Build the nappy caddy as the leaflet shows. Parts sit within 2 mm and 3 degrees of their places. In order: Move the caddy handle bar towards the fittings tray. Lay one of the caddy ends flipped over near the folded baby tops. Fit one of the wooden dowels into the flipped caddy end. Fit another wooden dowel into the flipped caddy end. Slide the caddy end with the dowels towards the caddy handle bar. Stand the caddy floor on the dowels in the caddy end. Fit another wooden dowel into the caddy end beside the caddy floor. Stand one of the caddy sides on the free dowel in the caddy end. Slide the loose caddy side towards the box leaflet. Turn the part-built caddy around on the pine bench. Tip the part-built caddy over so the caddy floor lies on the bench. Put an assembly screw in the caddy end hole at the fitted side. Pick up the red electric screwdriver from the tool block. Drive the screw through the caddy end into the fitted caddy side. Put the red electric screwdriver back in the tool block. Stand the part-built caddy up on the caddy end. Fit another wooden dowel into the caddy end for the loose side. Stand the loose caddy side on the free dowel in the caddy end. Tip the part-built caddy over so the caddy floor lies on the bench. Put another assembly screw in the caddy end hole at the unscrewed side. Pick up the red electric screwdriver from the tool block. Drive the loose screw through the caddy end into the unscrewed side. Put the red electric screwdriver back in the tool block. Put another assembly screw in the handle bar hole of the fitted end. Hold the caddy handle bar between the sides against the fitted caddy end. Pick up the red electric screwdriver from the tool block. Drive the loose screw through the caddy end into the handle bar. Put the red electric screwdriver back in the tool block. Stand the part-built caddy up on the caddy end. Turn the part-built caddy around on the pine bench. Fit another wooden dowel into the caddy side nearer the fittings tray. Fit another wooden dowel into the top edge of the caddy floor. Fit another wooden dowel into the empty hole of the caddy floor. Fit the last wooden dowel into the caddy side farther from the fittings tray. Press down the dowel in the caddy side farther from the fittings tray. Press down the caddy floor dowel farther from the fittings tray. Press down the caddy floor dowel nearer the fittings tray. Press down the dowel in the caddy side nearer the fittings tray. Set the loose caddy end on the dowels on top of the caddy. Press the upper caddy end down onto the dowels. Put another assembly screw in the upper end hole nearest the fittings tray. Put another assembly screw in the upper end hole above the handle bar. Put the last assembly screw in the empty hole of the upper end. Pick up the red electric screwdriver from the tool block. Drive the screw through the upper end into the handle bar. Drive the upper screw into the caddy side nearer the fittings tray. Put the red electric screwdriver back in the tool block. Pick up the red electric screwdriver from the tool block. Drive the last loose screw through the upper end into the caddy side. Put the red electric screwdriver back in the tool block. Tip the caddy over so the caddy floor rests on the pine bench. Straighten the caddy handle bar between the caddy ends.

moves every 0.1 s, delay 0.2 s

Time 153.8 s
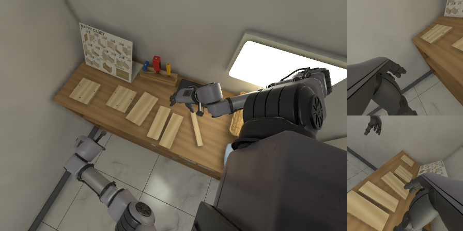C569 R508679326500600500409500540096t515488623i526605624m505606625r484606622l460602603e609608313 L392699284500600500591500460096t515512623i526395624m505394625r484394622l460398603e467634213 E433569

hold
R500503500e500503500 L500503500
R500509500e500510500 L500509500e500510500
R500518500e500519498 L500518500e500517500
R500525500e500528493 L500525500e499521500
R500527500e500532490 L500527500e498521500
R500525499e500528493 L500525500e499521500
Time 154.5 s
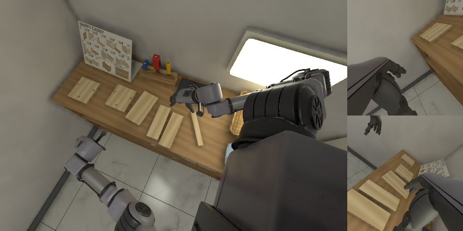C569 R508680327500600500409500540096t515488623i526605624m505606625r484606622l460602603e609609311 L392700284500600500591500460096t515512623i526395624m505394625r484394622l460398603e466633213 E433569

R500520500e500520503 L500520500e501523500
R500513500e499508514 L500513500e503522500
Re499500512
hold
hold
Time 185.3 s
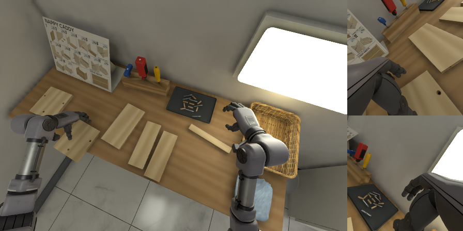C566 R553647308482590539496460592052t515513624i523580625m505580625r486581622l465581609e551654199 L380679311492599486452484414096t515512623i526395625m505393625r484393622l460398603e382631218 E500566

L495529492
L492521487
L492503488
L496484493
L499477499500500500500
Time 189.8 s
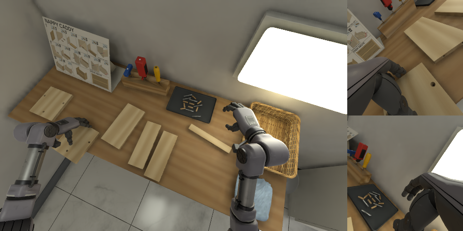C566 R553647308482590539496460592052t515513624i523580625m505580625r486581622l465581609e551654199 L377684307493599487451485414096t515512623i526395625m505393625r484393622l460398603e379629213 E500566

L501496501
hold
hold
L503498504
L506496507
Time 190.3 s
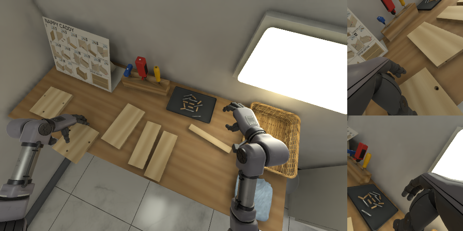C566 R553647308482590539496460592052t515513624i523580625m505580625r486581622l465581609e551654199 L377680307493599487451485414096t515512623i526395625m505393625r484393622l460398603e378628214 E500566

L506496506499500501500
hold
L500500500500500500500
hold
hold
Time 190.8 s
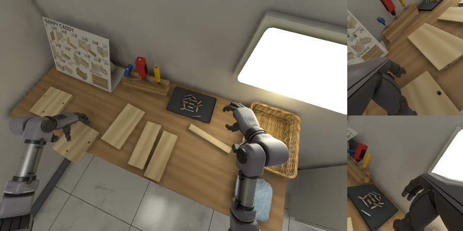C566 R553647308482590539496460592052t515513624i523580625m505580625r486581622l465581609e551654199 L379679309492599486451484414096t515512623i526395625m505393625r484393622l460398603e380630216 E500566

L499512500
L497524498500501500500
L495529493
L494522490
L495503492
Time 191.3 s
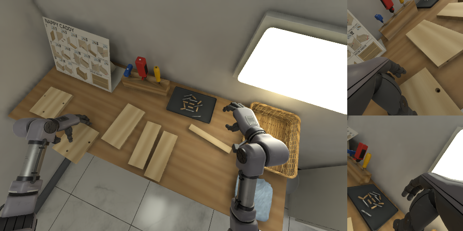C566 R553647308482590539496460592052t515513624i523580625m505580625r486581622l465581609e551654199 L378686308492599487451485414096t515512623i526395625m505393625r484393622l460398603e382632216 E500566

L498484497
L500476502
L502480504
L502488503
hold
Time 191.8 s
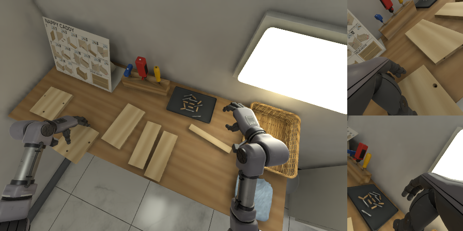C566 R553647308482590539496460592052t515513624i523580625m505580625r486581622l465581609e551654199 L377681307492599487451485414096t515512623i526395625m505393625r484393622l460398603e379629214 E500566

hold
L500500500
R500498501 L500498501499499499500
R500492503503500500500 L500491504496494496500
R499485507506501501500 L498482507493488493500
R499476511509502501500 L497474511489482489500
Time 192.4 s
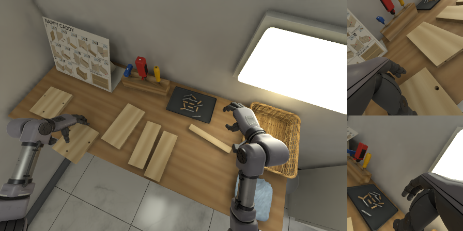C566 R553646309482590539496460591052t515513624i523580625m505580625r486581622l465581609e551654200 L377679307493599485451484414096t515512623i526395625m505393625r484393622l460398603e378628216 E500566

R499469513511502501500 L495470512487479487500
R500464514513502501500 L496469513486477485500
R501464513513503501500 L496471512486477485500
R502464511513503501500 L496473512486478486500
R503462510514503501500 L495473512486477486500
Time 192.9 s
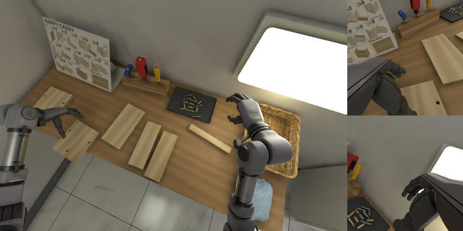C566 R553632315482582555499444583052t515513624i523580625m505580625r486581622l465581609e548654206 L377666312522592468478473406096t515512623i526395625m505393625r484393622l460398603e377623228 E500566

R503463509514503500500 L496475511486478486500
R504463508513503500500 L496476510486478486500
R504463506513503500500 L495477510486478486500
R505461506514502500500 L496477510486477485500
R505463504513502499500 L497479509487477486500
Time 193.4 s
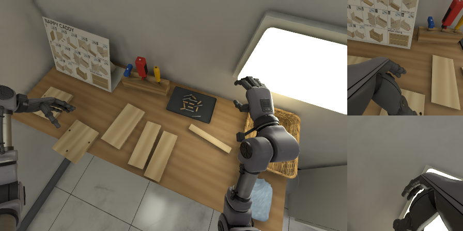C566 R555612320485566573503426567052t515513624i523580625m505580625r486581622l465581609e545653213 L376652318558573462505451413096t515512623i526395625m505393625r484393622l460398603e378616240 E500566

R506462503513503499500 L497479509486477486500
R506461503514503499500 L496480509486477486500
R506462502514503498500 L497481509486477485500
R507462501514503498500 L497482508486477486500
R507463499513503498500 L498483508486478486500
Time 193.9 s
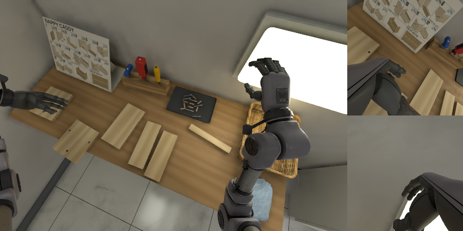C566 R558592323490547588504412548052t515513624i523580625m505580625r486581622l465581609e547652220 L375640323586546477522428434096t515512623i526395625m505393625r484393622l460398603e377610245 E500566

R508463499513503497500 L498484508487478486500
R508463499513504496500 L498485508487478486500
R508463498514504495500 L499486507486477486500
R508463498514503494500 L499486507486477485500
R509466498512503494500 L499487507487478486500
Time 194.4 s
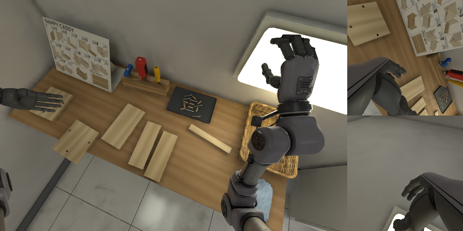C566 R562571323498526597501403526052t515513624i523580625m505580625r486581622l465581609e551649229 L375630328598521506522409464096t515512623i526395625m505393625r484393622l460398603e374607243 E500566

R509469498511503494500 L500488507487478486500
R508473499510503494500 L500489507488480487500
R506478499508503494500 L500492505489482488500
R505483499506502495500 L500494504491486491500
R504488500504502496500 L500496503494490494500
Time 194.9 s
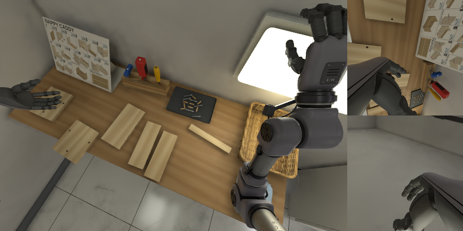C566 R567555322505507600490401507052t515513624i523580625m505580625r486581622l465581609e561646235 L375623333592503540507401492096t515512623i526395625m505393625r484393622l460398603e369606236 E500566

R503493500503501498500 L500498502497495497500
hold
hold
hold
B497501501
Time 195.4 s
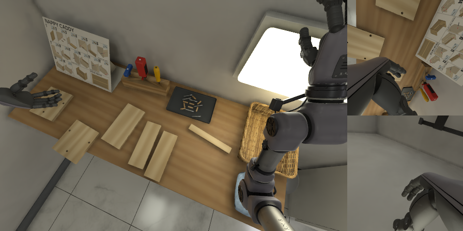C566 R568550322507501600486401502052t515513624i523580625m505580625r486581622l465581609e564645236 L375622335586500550500400500096t515512623i526395625m505393625r484393622l460398603e368606235 E500566

B489505502
B477510505
B465516507
B454520509
B447524511
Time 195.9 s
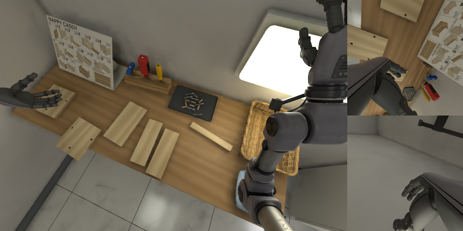C566 R568550322507501600486401502052t515513624i523580625m505580625r486581622l465581609e564645236 L375622335586500550500400500096t515512623i526395625m505393625r484393622l460398603e368606235 E500566

B441526512
B439527512
B438527512
B442525512
B447523511
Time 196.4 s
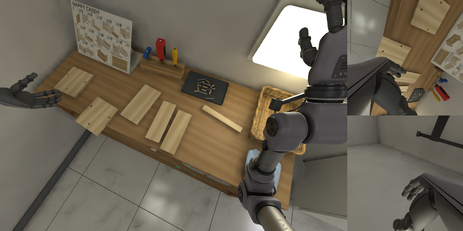C566 R568550322507501600486401502052t515513624i523580625m505580625r486581622l465581609e564645237 L375622335586500550500400500096t515512623i526395625m505393625r484393622l460398603e368606235 E500566

L500500500 B456519509
B467514507
B479509505
B491504502
hold
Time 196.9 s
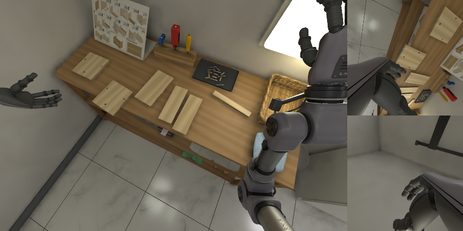C566 R568550321507501600486401502052t515513624i523580625m505580625r486581622l465581609e564645237 L375622335586500550500400500096t515512623i526395625m505393625r484393622l460398603e368606235 E500566

hold
hold
hold
hold
hold
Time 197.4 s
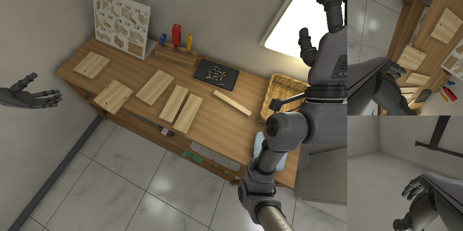C566 R568550322507501600486401502052t515513624i523580625m505580625r486581622l465581609e564645236 L375622335586500550500400500096t515512623i526395625m505393625r484393622l460398603e368606235 E500566

hold
R500502500 L500502500
R500506500e500506500 L500506500e500506500
R500511500e500511501 L500511500e500512500
R500515500e500516502 L500516500e500516500
R500518500e500518501 L500518500e500518500
R500523500e500522498 L500523500e500522500
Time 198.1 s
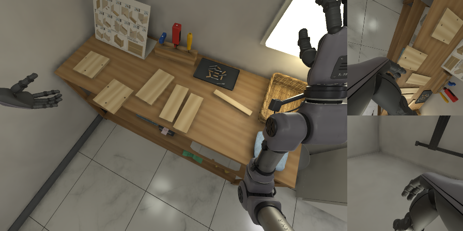C566 R568550322507501600486401502052t515513624i523580625m505580625r486581622l465581609e564646236 L375622335586500550500400500096t515512623i526395625m505393625r484393622l460398603e368607235 E500566

R500526500e500524496 L500526500e501524500
R500526500e500524495 L500526500e501523500
R500525500e500523497 L500524500e500523500
R500521500e500521500 L500521500e500521499
R500521500e500521500 L500521500e500521500
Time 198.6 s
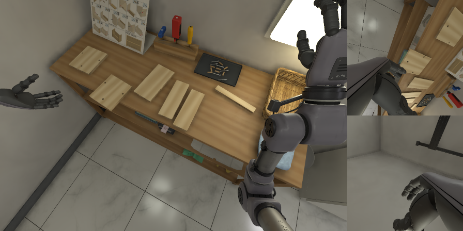C566 R568552322507501600486401502052t515513624i523580625m505580625r486581622l465581609e564647235 L375624335586500550500400500096t515512623i526395625m505393625r484393622l460398603e369608235 E500566

R500520500e500521501 L500521500e500521500
R500522500e500522500 L500522500e500522500
R500521500e500522501 L500521500e500522500
R500523500e500522500 L500522500e500522500
R500521500e500522501 L500521500e500522500
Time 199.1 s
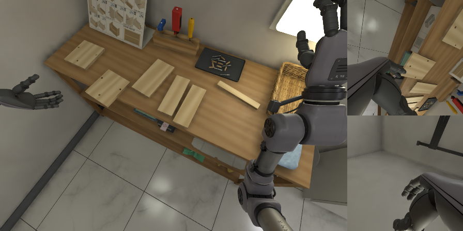C566 R568552322507501600486401502052t515513624i523580625m505580625r486581622l465581609e564647235 L375624335586500550500400500096t515512623i526395625m505393625r484393622l460398603e369608235 E500566

R500522500e500522500 L500522500e500522500
R500522500e500522500 L500522500e500522500
R500522500e500522500 L500521500e500522500
R500522500e500522500 L500522500e500522500
R500521500e500521501 L500521500e500521500
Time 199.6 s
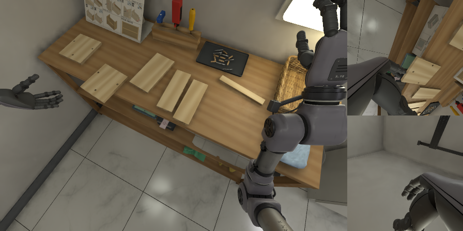C566 R568552322507501600486401502052t515513624i523580625m505580625r486581622l465581609e564647235 L375624335586500550500400500096t515512623i526395625m505393625r484393622l460398603e369608235 E500566

R500522500e500522500 L500522500e500522500
R500521500e500522501 L500521500e500522500
R500522500e500522501 L500522500e500522500
R500521500e500522501 L500522500e500522500
R500521500e500522500 L500522500e500522500
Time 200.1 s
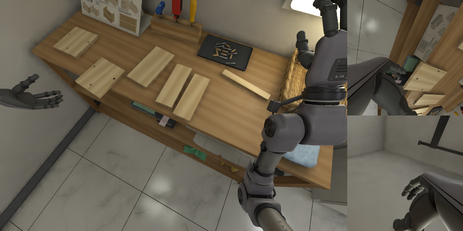C566 R568552322507501600486401502052t515513624i523580625m505580625r486581622l465581609e564647235 L375624335586500550500400500096t515512623i526395625m505393625r484393622l460398603e369608235 E500566

R500522500e500521500 L500522500e500521500
R500522500e500522500 L500521500e500522500
R500522500e500522500 L500522500e500522500
R500521500e500521500 L500521500e500521500
R500521500e500521500 L500521500e500521500
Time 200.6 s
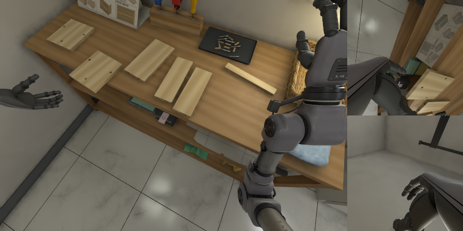C566 R568552322507501600486401502052t515513624i523580625m505580625r486581622l465581609e564647235 L375624335586500550500400500096t515512623i526395625m505393625r484393622l460398603e369607235 E500566

R500520500e500521501 L500520500e500521499
R500519500e501520503 L500519500e499521500
R500516500e501519506 L500516500e499520500
R500510500e500513505 L500510500e499513500
R500505500e500507502 L500505500e499507500
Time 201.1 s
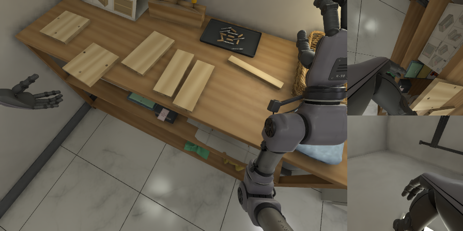C566 R568551322507501600486401502052t515513624i523580625m505580625r486581622l465581609e564646236 L375623335586500550500400500096t515512623i526395625m505393625r484393622l460398603e368607235 E500566

hold
hold
hold
L500502510t500497501i500503501m500503500r500503500l500502501
L499502520t500494501i499507501m500507500r501507500l501505502
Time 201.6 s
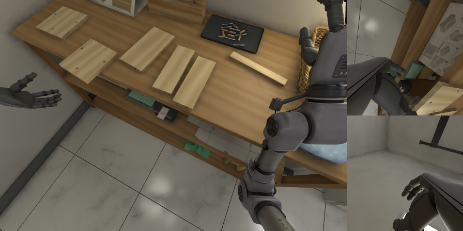C566 R568550321507501600486401502052t515513624i523580625m505580625r486581622l465581609e564645237 L375622335586500550500400500096t515512623i526395625m505393625r484393622l460398603e368606235 E500566

L500501529t500491501i499510501m500510500r501510500l502507503
L501500532t500489501i499509500m500511500r501510500l501506503
L501499528t500489500m500511500r501511500l501505503
L501499522t500489500i500505499m500511500r501511500l501506503
L500500515t500489500i499507499m500511500r501511500l502507502
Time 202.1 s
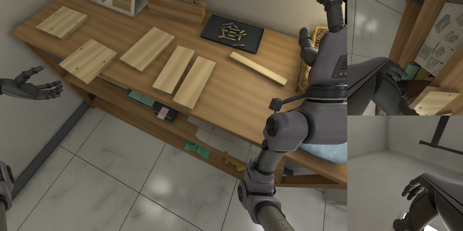C566 R568550322507501600486401502052t515513624i523580625m505580625r486581622l465581609e564645237 L375622347587500550500400500078t515500625i525408626m505407625r485407622l462406607e378604253 E500566

L500500510t500489500i499510500m500511500r501511500l502508502
L500500505t500489500i499511500m500511500r501511500l502509501
L500500502t500491500i499511500m500505500r500505500l502508499
Lt500498500i500505500m500505500r500505500
Lt500498500i500504500m500503500
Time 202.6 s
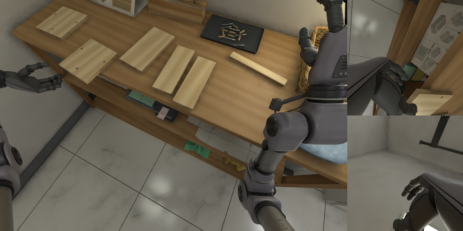C566 R568550322507501600486401502052t515513624i523580625m505580625r486581622l465581609e564645237 L375622352587500550500400500047t515484625i523421626m505423625r487423622l465421612e382600259 E500566

Lt500497500i500503500m500502500l500502499
L501500501t499500500i500502500m500501500l500501500
L510500507t500498500i500502500m500501500l500502500
L521500513i500500499
L530500518t500499500i500500499
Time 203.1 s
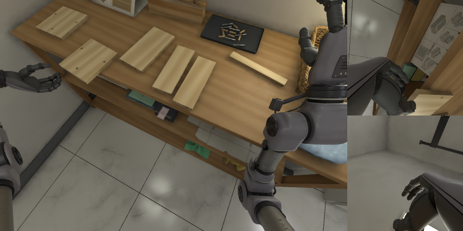C566 R568550322507501600486401502052t515513624i523580625m505580625r486581622l465581609e564645237 L376622353586500550500400500041t515482625i523426626m505425625r487425622l466424609e383600260 E500566

L532500519i500499500
L526500516
L519500512
L510500507
hold
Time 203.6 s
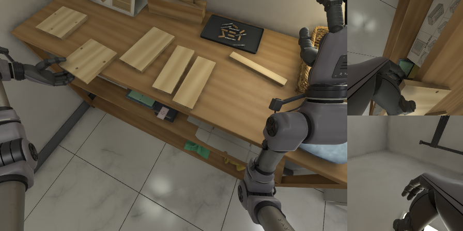C566 R568550322507501600486401502052t515513624i523580625m505580625r486581622l465581609e564645237 L390622361586500550500400500040t515481625i523425625m505426625r487425622l466425609e389604264 E500566

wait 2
Lt500496500i500503500m500503500r500504500l501504500
Lt500494500i500505500m500505500r500505500l501505500
Lm500505500r500505500l501505500
Lt500495500i500505500m500505500r500505500l501505500
Lt500495500i500505500m500505500r500505500l501505500
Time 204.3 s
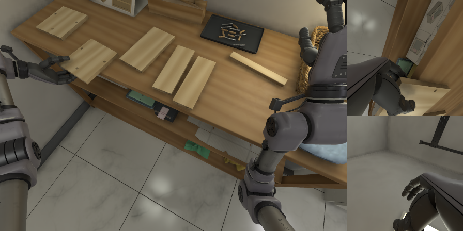C566 R568550322507501600486401502052t515513624i523580625m505580625r486581622l465581609e564645237 L391622362586500550500400500033t515477625i523429625m505430625r487429622l467429609e390604264 E500566

Lt500495500i500505500m500505500r500505500l501505500
Lt500495500i500505500m500505500r500505500l501505500
Lt500495500i500505500m500505500r500505500l501505500
Lt500495500i500505500m500505500r500505500l501505500
Lt500495500i500505500m500505500r500505500l501505500
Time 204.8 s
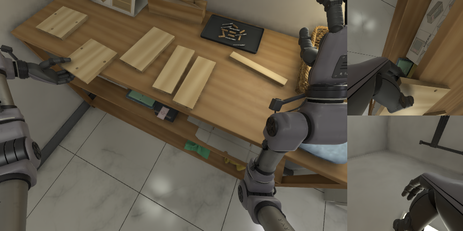C566 R568550322507501600486401502052t515513624i523580625m505580625r486581622l465581609e564645237 L391622362586500550500400500019t515470625i522436625m505437625r488436622l468436609e390604264 E500566

Lt500495500i499505500m500500499r500506500l501505500
Lt500498499i500501499m500501499r500501500l501505500
Lt502480492i499509496m500505497r500504499l500501500
Lt505463481i499518492m500511496r500506497l500503499
Lt507453471i498524489m500514494r501508497l500504499
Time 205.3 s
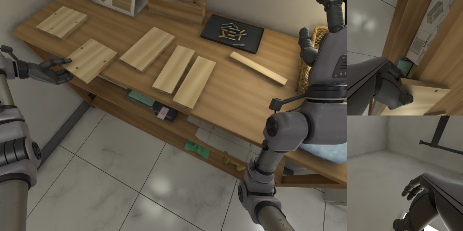C566 R568550322507501600486401502052t515513624i523580625m505580625r486581622l465581609e564645237 L391622362586500550500400500013t515467625i522440625m505439625r488441622l470442610e390604264 E500566

Lt507455472i498524489l500505499
Ll500504499
Ll500504499
Ll500504499
Ll500504499
hold
L500494500t508456473l499504499
L500484500l499504499
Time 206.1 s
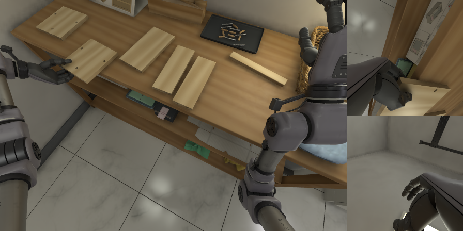C566 R568550322507501600486401502052t515513624i523580625m505580625r486581622l465581609e564645237 L391622362586500550501400499009t515464624i522441625m505441625r488441622l470441610e390604264 E500566

L500474500r501508497l499504499
L500470500l499503499
L500472501l498501500
L500476501l498500500
L500484501l498500500
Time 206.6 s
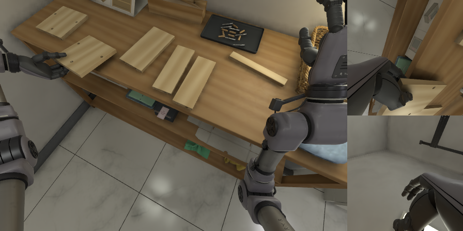C566 R568550322507501600486401502052t515513624i523580625m505580625r486581622l465581609e564645237 L391611361586501550501400500009t515464624i522441625m505441625r488442622l470444609e389601265 E500566

Ll498501500
Ll498501500
hold
L500499500501501498500
hold
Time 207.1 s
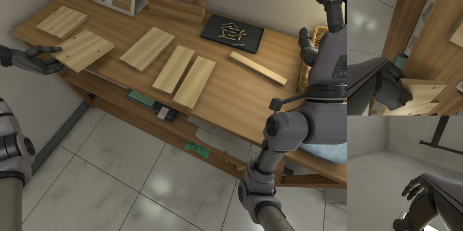C566 R568550322507501600486401502052t515513624i523580625m505580625r486581622l465581609e564645237 L391607362586501550501400500009t515464624i522441625m505441625r488442622l470443609e389599266 E500566

L499499500500500499500
L497499506503497502500
L495497515509493506500
L492494524515490511500
L489491529519487515500
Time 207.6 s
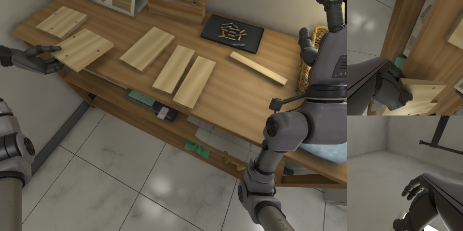C566 R568550322507501600486401502052t515513624i523580625m505580625r486581622l465581609e564645237 L390606364585500553504400495009t515464624i522441625m505441625r488442622l470444609e389600265 E500566

L487488530521486517500
L487486527522486517500
L489484523523487518500
L491482519524488519500
L493480514523489518500
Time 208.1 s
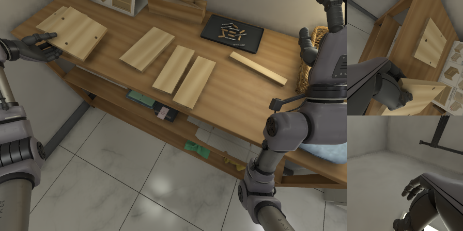C566 R568550322507501600486401502052t515513624i523580625m505580625r486581622l465581609e564645237 L383601379571501571536414464009t515464624i522441625m505441625r488442622l470444609e393607264 E500566

L496478510523489519500
L499477506524490520500
L503476502524491520500
L507476498524492520500
L511476493523493520500
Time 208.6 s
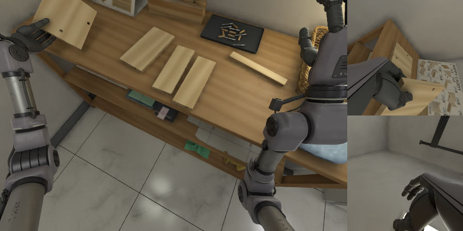C566 R568550322507501600486401502052t515513624i523580625m505580625r486581622l465581609e564645237 L381590383559492581568452445009t515464624i522441625m505441624r488443621l470444609e398617261 E500566

L516477489523493520500
L521479485523494521500
L525481482522496521500
L526484480521497519500
L524487481518498516500
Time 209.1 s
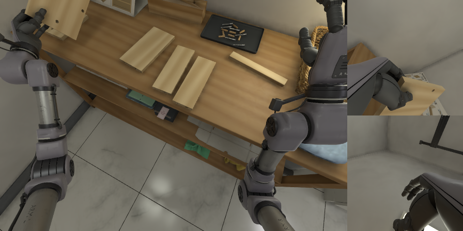C566 R568550322507501600486401502052t515513624i523580625m505580625r486581622l465581609e564645237 L390578377555481581583503444009t516464624i522440625m505441624r488443621l470444609e405627255 E500566

L522492484514498513500t506457474i498525488r500505498l500501500
L519493486512499511500
L519495486510500510500
L519496485510500510500
L520497485510500510500
